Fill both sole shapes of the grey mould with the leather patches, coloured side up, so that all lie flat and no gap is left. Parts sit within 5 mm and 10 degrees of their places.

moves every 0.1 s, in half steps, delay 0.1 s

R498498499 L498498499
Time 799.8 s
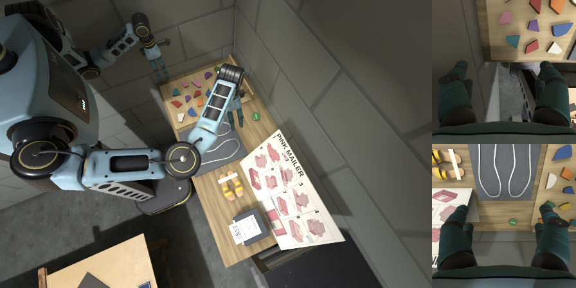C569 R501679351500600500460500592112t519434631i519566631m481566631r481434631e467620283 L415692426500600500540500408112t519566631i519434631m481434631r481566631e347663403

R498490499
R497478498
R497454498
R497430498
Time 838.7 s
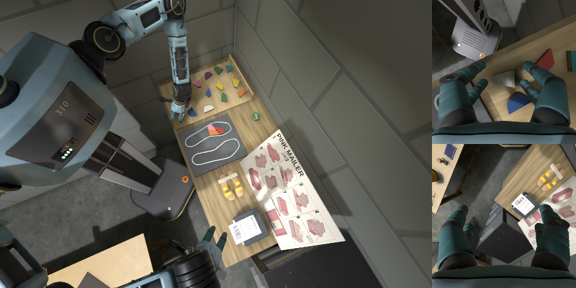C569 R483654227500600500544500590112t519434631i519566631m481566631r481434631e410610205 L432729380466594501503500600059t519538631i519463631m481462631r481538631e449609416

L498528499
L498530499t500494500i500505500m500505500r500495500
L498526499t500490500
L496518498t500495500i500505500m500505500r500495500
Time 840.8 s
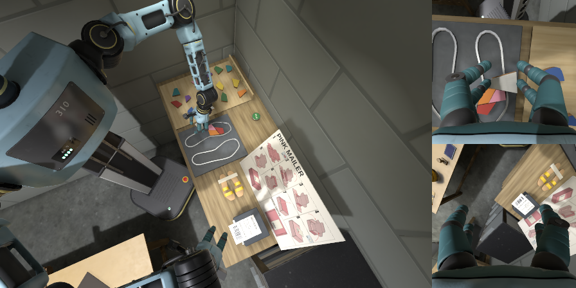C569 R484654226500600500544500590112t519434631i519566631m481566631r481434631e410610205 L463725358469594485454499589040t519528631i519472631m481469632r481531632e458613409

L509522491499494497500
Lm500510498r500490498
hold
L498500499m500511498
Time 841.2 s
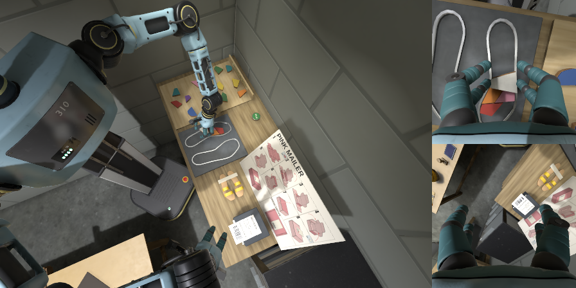C569 R483654227500600500544500590112t519434631i519566631m481566631r481434631e410610205 L467730355471594482448500586040t519528631i519472631m481469632r481530632e460616405

Lr500489498
Lm500512498
Lr500488498
Lm500513497
Lr500487497
L498502499m500514497
L498506499r500486497
L498510499m500514497
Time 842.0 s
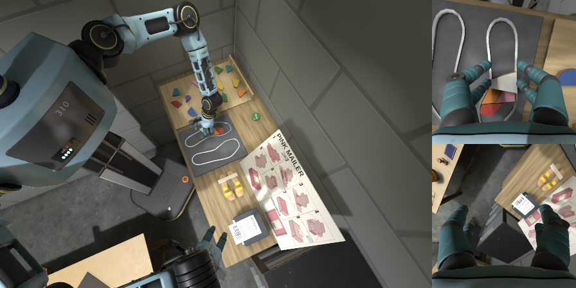C569 R483654227500600500544500590112t519434631i519566631m481566631r481434631e410610205 L467730355471594482449500586040t519528631i519472631m481470632r481530632e460617405

L498514499m500515497
L500512500m500515496r500485496
L502510501m500516496
L502508501r500484496
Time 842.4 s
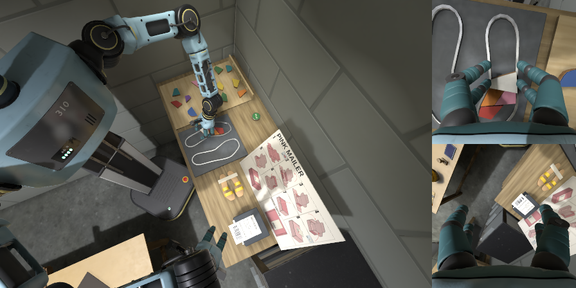C569 R483654227500600500544500590112t519434631i519566631m481566631r481434631e410610205 L467732355471594482448500586040t519528631i519472631m481470631r481530631e461618404

L500508500t500506500i500494500m500510497r500490497
L498506499t500509500i500491500m500506498r500494498
Lm500505498r500495498
Lm500504498r500496498
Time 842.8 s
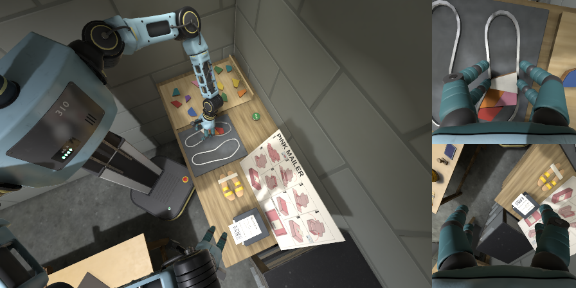C569 R483654227500600500544500590112t519434631i519566631m481566631r481434631e410610205 L467734356471594482449500586052t519534631i519467631m481469631r481531631e461619403

Lm500503499r500497499
Lm500502499r500498499
Lm500501500r500499500
Lm500500501r500500501
Lm500499500r500501500
Lm500498500r500501500
Lm500498500r500502500
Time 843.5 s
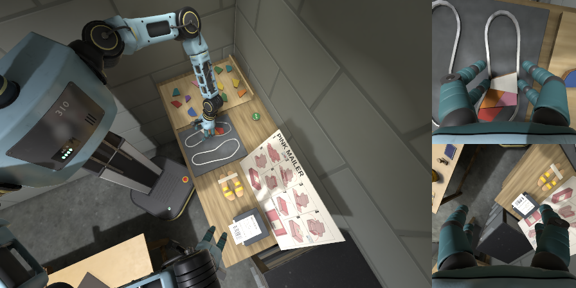C569 R483654227500600500544500590112t519434631i519566631m481566631r481434631e410610205 L467734356471594482449500586057t519537631i519463631m481468631r481533630e461619403

Lm500496501r500504501
hold
hold
L497480501
L492462507500502500500
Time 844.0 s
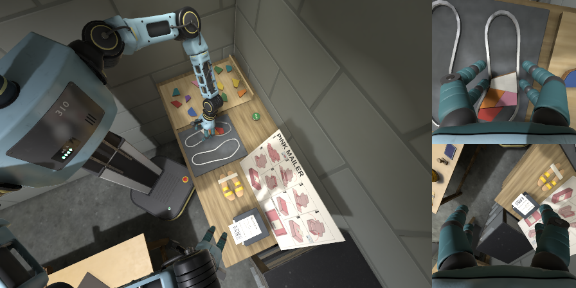C569 R483654227500600500544500590112t519434631i519566631m481566631r481434631e410610205 L467734356471594482449500586057t519537631i519463631m481464631r481536631e461619403

L472446535499506502500
L449444568500512504500
L430452599499518506500
L417466614499520506500
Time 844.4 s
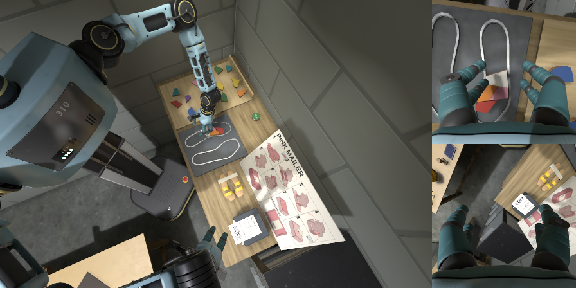C569 R483654226500600500544500590112t519434631i519566631m481566631r481434631e410610205 L464726361470594483451500587057t519537631i519463631m481464631r481536631e457613409

L413480623498522508500
L412486625498522508500
L412492625500522509500
L413496623500522509500
